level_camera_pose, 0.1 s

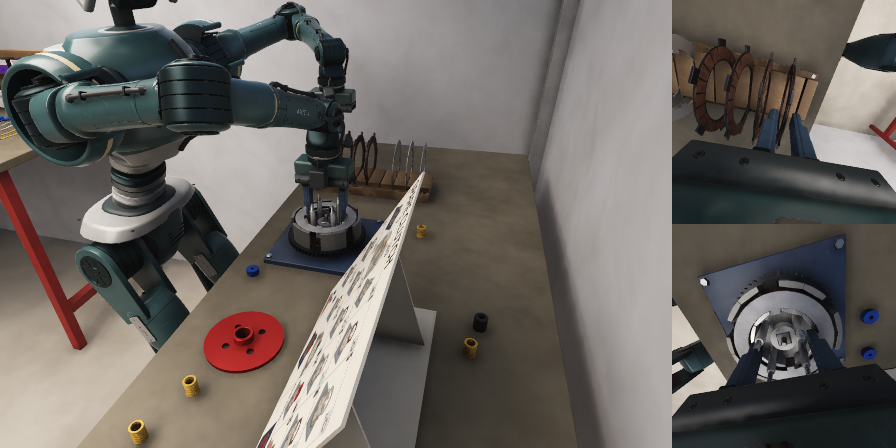R -34 455 793, 0 100 -1, 95 0 -30, 61. L -18 395 1089, 0 100 1, -96 0 29, 17. Base. Camera 531, -2 52 85, 100 3 0
R491614448500600499595500470061 L495599522500600501404500529017 B500500500

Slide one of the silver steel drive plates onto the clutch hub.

R492613448500600499595500470065 L496599522
